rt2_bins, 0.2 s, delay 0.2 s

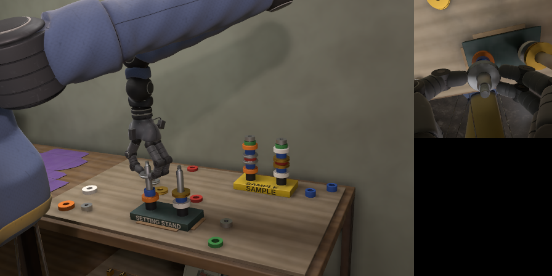R 551 -173 143, -2 -2 -100, -33 -94 2, 44, tips 0 -34 158, 15 32 160, -15 32 160. Base. Camera -484 -818 612, 88 38 -29, 38 -92 -5

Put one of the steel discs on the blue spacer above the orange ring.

0 128 128 120 128 128 128 204 128 123 130 128 132 129 128 133 129 128 128 128
